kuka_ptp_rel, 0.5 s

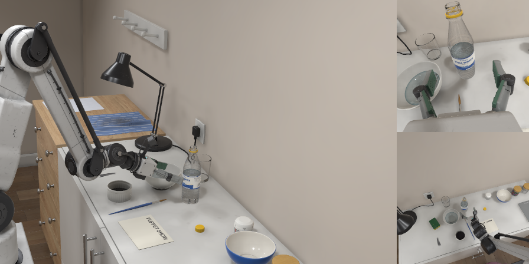R joints -18 20 156 -27 28 30, 657 151 123, 91 7 -42, 8 -100 0, 110. Torso joints 258. Camera -18 -1390 925, 41 84 -36, 91 -42 6

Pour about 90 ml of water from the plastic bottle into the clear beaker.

PTP_REL {A1 1.55, A2 6.35, A3 -0.38, A4 2.57, A5 -0.70, A6 -3.03}
GRIP(80.1)
